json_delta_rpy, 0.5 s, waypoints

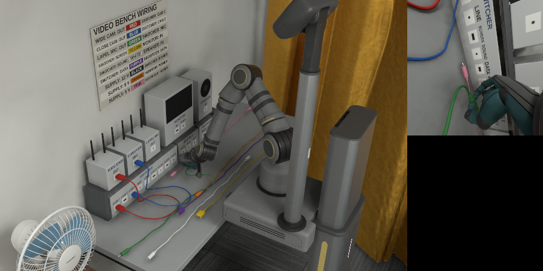R 472 -63 33, 12 -50 -86, 99 11 8, 2, tips 15 28 91, 17 48 92, 5 37 53. Base. Camera -454 1285 1174, 46 -72 -52, -84 -54 0

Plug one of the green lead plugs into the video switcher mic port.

{"arm": {"position": {"x": 23.7, "y": 42.7, "z": 61.2}, "rotation": {"roll": -0.1, "pitch": 0.0, "yaw": 17.3}, "grip": 0.00, "thumb": {"thumb_x": 1.1, "thumb_y": 12.9, "thumb_z": -6.9}, "index": {"index_x": 1.1, "index_y": -12.2, "index_z": -8.0}, "middle": {"middle_x": 0.0, "middle_y": -0.5, "middle_z": 0.3}}, "base": {"forward": 0.0, "left": 0.2, "turn_left": 0.0}}
